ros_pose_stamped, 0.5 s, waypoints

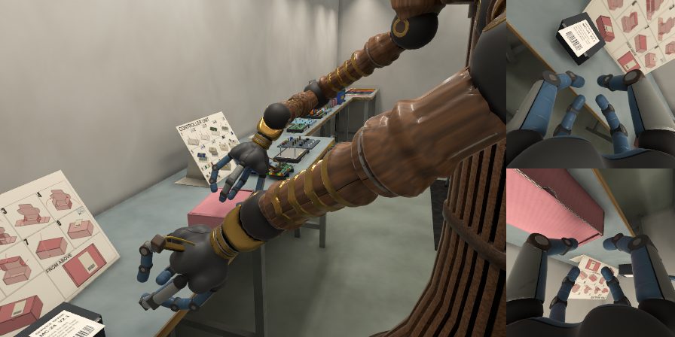R 648 -96 946, 55 21 -81, 13 93 33, 71, tips 0 -45 179, 45 0 179, 0 45 179, -46 0 179. L 737 342 933, 77 -16 -61, 60 -10 79, 40, tips 0 31 177, 29 0 176, 0 -29 176, -28 0 176. Base. Camera 499 933 1362, 6 -95 -31, -100 -5 -4
right_pose: {position: {x: 0.6475, y: -0.0957, z: 0.9458}, orientation: {x: 0.108, y: 0.944, z: 0.144, w: 0.276}}
right_gripper: {position: 0.0713}
right_thumb: {thumb_x: 0.0000, thumb_y: -0.0455, thumb_z: 0.1787}
right_index: {index_x: 0.0448, index_y: 0.0002, index_z: 0.1786}
right_middle: {middle_x: 0.0002, middle_y: 0.0454, middle_z: 0.1789}
right_ring: {ring_x: -0.0456, ring_y: -0.0004, ring_z: 0.1788}
left_pose: {position: {x: 0.7370, y: 0.3420, z: 0.9329}, orientation: {x: 0.690, y: 0.574, z: 0.274, w: 0.344}}
left_gripper: {position: 0.0401}
left_thumb: {thumb_x: 0.0000, thumb_y: 0.0308, thumb_z: 0.1773}
left_index: {index_x: 0.0289, index_y: -0.0001, index_z: 0.1764}
left_middle: {middle_x: -0.0002, middle_y: -0.0289, middle_z: 0.1763}
left_ring: {ring_x: -0.0282, ring_y: -0.0001, ring_z: 0.1765}
base: {forward: 0.0000, left: 0.0000, turn_left: 0.000}

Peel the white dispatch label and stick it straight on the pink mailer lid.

right_pose: {position: {x: 0.6467, y: -0.0968, z: 0.9454}, orientation: {x: 0.109, y: 0.944, z: 0.145, w: 0.276}}
right_gripper: {position: 0.0707}
right_thumb: {thumb_x: 0.0000, thumb_y: -0.0456, thumb_z: 0.1787}
right_index: {index_x: 0.0450, index_y: 0.0002, index_z: 0.1785}
right_middle: {middle_x: 0.0009, middle_y: 0.0449, middle_z: 0.1785}
right_ring: {ring_x: -0.0449, ring_y: 0.0000, ring_z: 0.1786}
left_pose: {position: {x: 0.7549, y: 0.3837, z: 0.9306}, orientation: {x: 0.784, y: 0.422, z: 0.328, w: 0.316}}
left_gripper: {position: 0.0452}
left_thumb: {thumb_x: 0.0000, thumb_y: 0.0319, thumb_z: 0.1781}
left_index: {index_x: 0.0299, index_y: -0.0001, index_z: 0.1777}
left_middle: {middle_x: -0.0002, middle_y: -0.0315, middle_z: 0.1778}
left_ring: {ring_x: -0.0295, ring_y: -0.0001, ring_z: 0.1779}
